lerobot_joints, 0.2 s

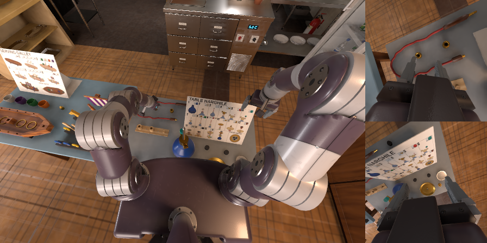R joints 22 -2 29 109 0 37 -1, 378 -317 397, 13 -5 -99, -36 -93 0, 94. L joints 7 34 75 37 68 11 -113, 579 209 153, 51 -12 -85, -60 -76 -25, 49. Torso joints 777. Base. Camera 8 2 936, 49 2 -87, 4 -100 0
{"right_j1.pos": 22.2, "right_j2.pos": -2.4, "right_j3.pos": 28.8, "right_j4.pos": 108.7, "right_j5.pos": 0.5, "right_j6.pos": 36.7, "right_j7.pos": -1.1, "right_grip.pos": 100, "left_j1.pos": 6.6, "left_j2.pos": 33.5, "left_j3.pos": 75.2, "left_j4.pos": 37.2, "left_j5.pos": 67.8, "left_j6.pos": 10.8, "left_j7.pos": -113.2, "left_grip.pos": 52, "t1.pos": 777.3, "forward.pos": 0.0, "left.pos": 0.0, "turn_left.pos": 0.0}

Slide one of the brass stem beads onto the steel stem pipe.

{"right_j1.pos": 22.2, "right_j2.pos": -0.5, "right_j3.pos": 24.5, "right_j4.pos": 111.1, "right_j5.pos": 0.4, "right_j6.pos": 36.9, "right_j7.pos": -1.1, "right_grip.pos": 100, "left_j1.pos": 9.7, "left_j2.pos": 47.6, "left_j3.pos": 73.6, "left_j4.pos": 22.6, "left_j5.pos": 81.9, "left_j6.pos": 13.0, "left_j7.pos": -112.9, "left_grip.pos": 52, "t1.pos": 772.5, "forward.pos": 0.1, "left.pos": 0.0, "turn_left.pos": 0.0}
